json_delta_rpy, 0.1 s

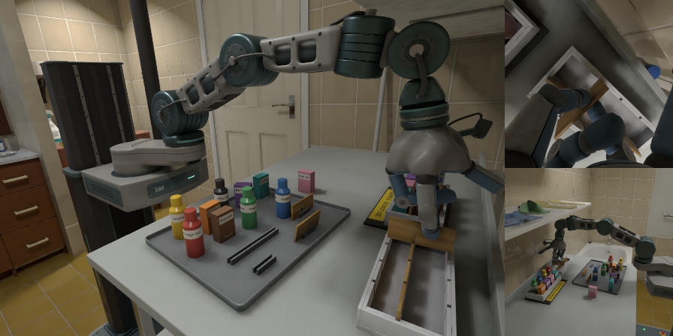R 791 74 86, 16 2 -99, 5 -100 -1, 0, tips 0 -10 158, 126 0 136, 0 9 158, 24 0 99. Base. Camera 808 -384 315, -60 74 -30, 79 61 -6

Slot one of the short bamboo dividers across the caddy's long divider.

{"arm": {"position": {"x": -0.4, "y": 0.0, "z": -3.0}}}
